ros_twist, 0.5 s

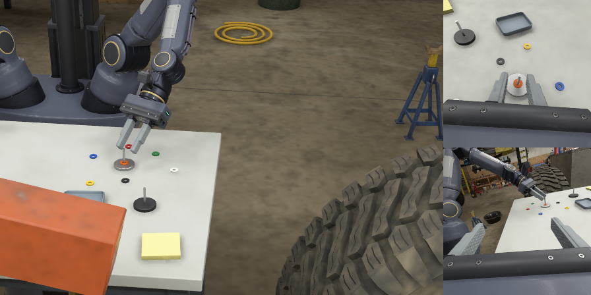R 460 -98 132, -11 99 -7, 99 10 -13, 110. L 541 289 51, 70 -34 -62, -44 -90 0, 30. Camera 1996 572 866, -87 -4 -48, -6 100 3

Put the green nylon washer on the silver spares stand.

right_twist: {linear: {x: 0.000, y: 0.000, z: 0.000}, angular: {x: 0.00, y: 0.00, z: 0.00}}
right_gripper: {position: 0.110}
left_twist: {linear: {x: -0.098, y: 0.100, z: -0.054}, angular: {x: 0.00, y: 0.00, z: 0.00}}
left_gripper: {position: 0.030}
